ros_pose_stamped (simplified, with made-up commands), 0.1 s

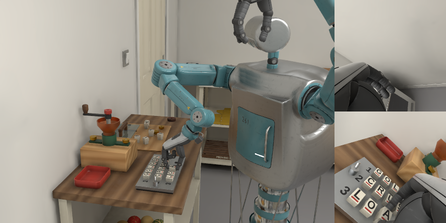R 433 -100 895, 0 1 -100, 76 -65 -1, 9, tips 15 29 124, 16 63 125, 7 44 63. L 451 300 1406, 0 0 -100, -100 0 0, 45, tips 15 -17 124, 21 -77 125, 4 -77 125. Base. Camera 985 899 1471, -45 -84 -30, -89 47 1
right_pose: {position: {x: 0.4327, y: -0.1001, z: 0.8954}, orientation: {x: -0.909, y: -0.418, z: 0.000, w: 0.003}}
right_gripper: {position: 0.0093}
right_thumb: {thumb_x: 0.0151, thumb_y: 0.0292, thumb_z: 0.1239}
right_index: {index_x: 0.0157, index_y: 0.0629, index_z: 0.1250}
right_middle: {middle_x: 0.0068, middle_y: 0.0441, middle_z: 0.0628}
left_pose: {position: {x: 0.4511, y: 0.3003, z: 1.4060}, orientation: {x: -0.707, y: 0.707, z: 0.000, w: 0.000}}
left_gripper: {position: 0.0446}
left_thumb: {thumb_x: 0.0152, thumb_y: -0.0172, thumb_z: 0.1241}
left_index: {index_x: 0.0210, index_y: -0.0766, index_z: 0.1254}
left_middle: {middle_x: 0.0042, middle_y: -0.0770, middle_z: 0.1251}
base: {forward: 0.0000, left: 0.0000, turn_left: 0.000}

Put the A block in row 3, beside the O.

right_pose: {position: {x: 0.4327, y: -0.1001, z: 0.8914}, orientation: {x: -0.909, y: -0.418, z: 0.000, w: 0.003}}
right_gripper: {position: 0.0000}
right_thumb: {thumb_x: 0.0160, thumb_y: 0.0416, thumb_z: 0.1211}
right_index: {index_x: 0.0174, index_y: 0.0510, index_z: 0.1212}
right_middle: {middle_x: 0.0068, middle_y: 0.0442, middle_z: 0.0627}
left_gripper: {position: 0.0447}
left_thumb: {thumb_x: 0.0154, thumb_y: -0.0171, thumb_z: 0.1241}
left_index: {index_x: 0.0210, index_y: -0.0764, index_z: 0.1252}
left_middle: {middle_x: 0.0042, middle_y: -0.0774, middle_z: 0.1249}
base: {forward: 0.0001, left: 0.0002, turn_left: 0.000}
